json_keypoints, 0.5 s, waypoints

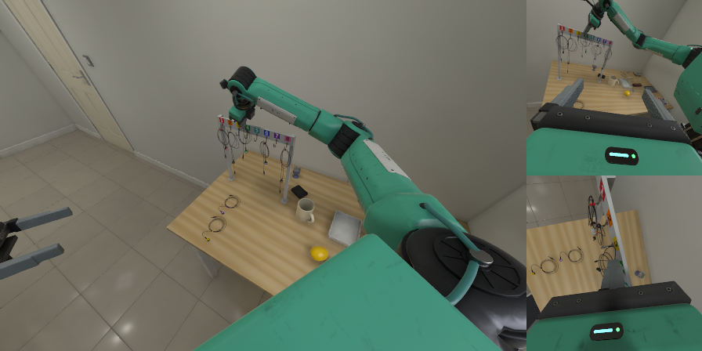R 766 -293 426, 43 -13 -89, 43 -84 33, 0. L 474 229 466, 13 -98 -15, -97 -16 18, 110. Base. Head -29 44. Camera 128 -39 782, 63 -35 -69, -48 -88 0
{"right": {"points": [713.8, -277.9, 532.6, 761.6, -284.5, 422.3, 770.3, -301.2, 428.8]}, "left": {"points": [457.8, 346.7, 483.4, 410.7, 218.7, 477.1, 537.0, 239.5, 454.0]}, "base": [0.0, 0.0, 0.000], "head": [-0.502, 0.762]}

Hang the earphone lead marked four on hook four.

{"right": {"points": [722.8, -273.2, 494.5, 770.0, -279.3, 384.0, 778.8, -296.1, 390.4]}, "left": {"points": [457.8, 347.0, 483.4, 410.8, 219.0, 477.0, 537.1, 239.8, 454.1]}, "base": [-0.1, -0.3, 0.001]}
